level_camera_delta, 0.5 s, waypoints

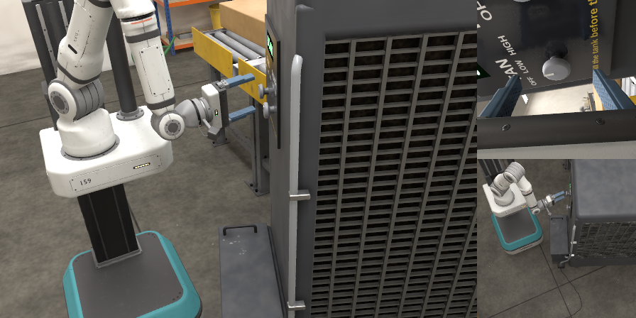R 4 459 1028, 89 -8 45, 0 98 18, 89. Camera 1487, -3 54 84, 100 5 0

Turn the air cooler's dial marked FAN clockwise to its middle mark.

R433500417500500500521
